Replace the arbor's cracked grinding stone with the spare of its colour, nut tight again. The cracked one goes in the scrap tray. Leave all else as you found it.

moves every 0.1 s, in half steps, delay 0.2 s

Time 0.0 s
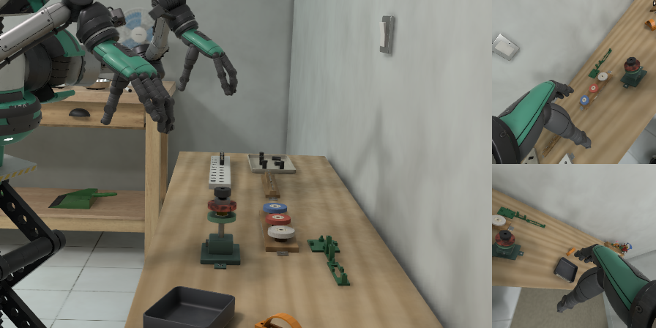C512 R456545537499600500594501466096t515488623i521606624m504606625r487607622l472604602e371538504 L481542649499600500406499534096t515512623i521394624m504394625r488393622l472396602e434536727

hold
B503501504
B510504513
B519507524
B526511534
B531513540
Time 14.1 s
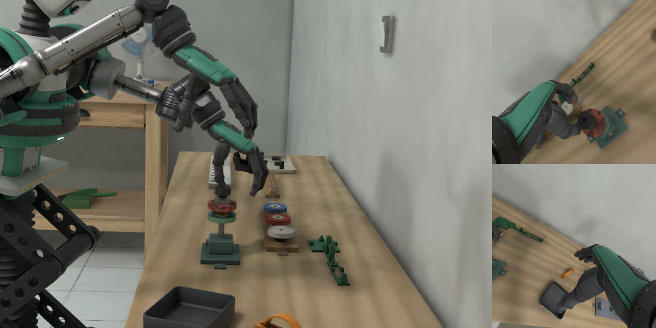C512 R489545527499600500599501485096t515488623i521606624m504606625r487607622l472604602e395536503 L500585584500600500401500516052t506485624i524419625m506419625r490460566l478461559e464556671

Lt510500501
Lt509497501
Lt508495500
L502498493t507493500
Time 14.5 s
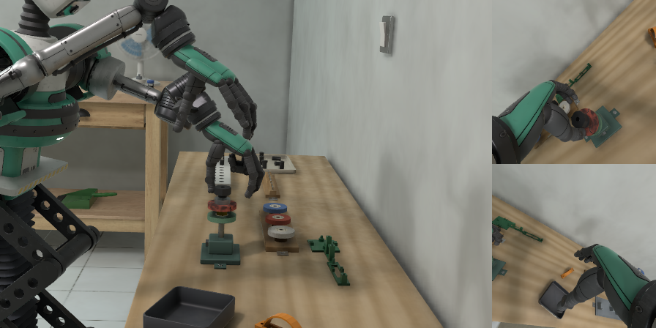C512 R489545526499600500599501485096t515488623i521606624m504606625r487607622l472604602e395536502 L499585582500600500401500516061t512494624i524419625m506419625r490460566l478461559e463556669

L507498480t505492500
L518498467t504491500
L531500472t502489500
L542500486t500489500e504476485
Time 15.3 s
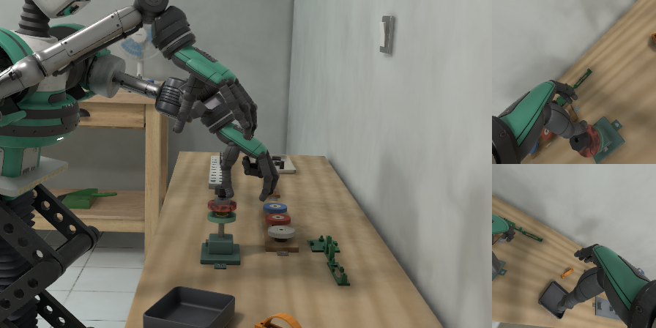C512 R489545526499600500599501485096t515488623i521606624m504606625r487607622l472604602e395536502 L507585578500600500401500516048t520482624i524419625m506419625r490460566l478461559e464552664

L472500533t495505500
L462500513t496507500
L462498486t499507500
L468498464t501508501
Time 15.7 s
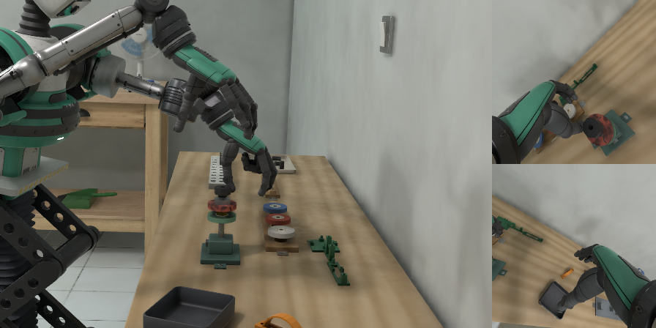C512 R490545527499600500599501485096t515488623i521606624m504606625r487607622l472604602e395536502 L505585586500600499401500516047t513480624i524419625m506419625r490460566l478461559e465553673

L487498452t505507501
L507498452t510503501
L528498464t513496501
L542498483t510489501
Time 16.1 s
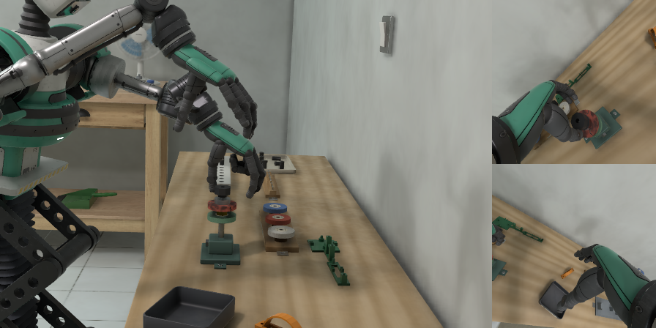C512 R489545527499600500599501485096t515488623i521606624m504606625r487607622l472604602e395536503 L500585580499600500401499516064t507497624i524419625m506419625r490460566l478461559e464553669

L544498509t505486500
L536498528t500487500e507492522
L516500545t496490500
L496500551
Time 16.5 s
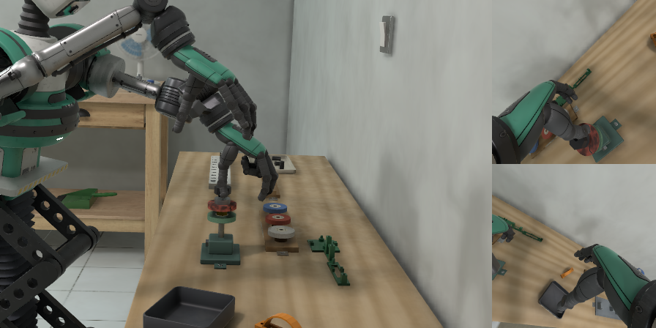C512 R489545526499600500599501485096t515488623i521606624m504606625r487607622l472604602e395536502 L506585577499600500401499516056t524490624i524419625m506419625r490460566l478461559e463552664

L476502538t491502500
L461502514t491508501
L458500487t493511501
L465500464t497512501
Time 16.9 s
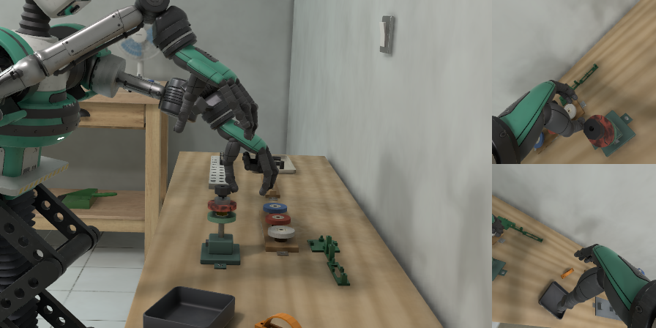C512 R490545527499600500599501485096t515488623i521606624m504606625r487607622l472604602e395536502 L505585586500600499401500515043t517476623i524419625m506419625r490460566l478461559e465552672

L484500452t502511500
L506498451t509507501
L528498464t513499501
L544500485t508492501
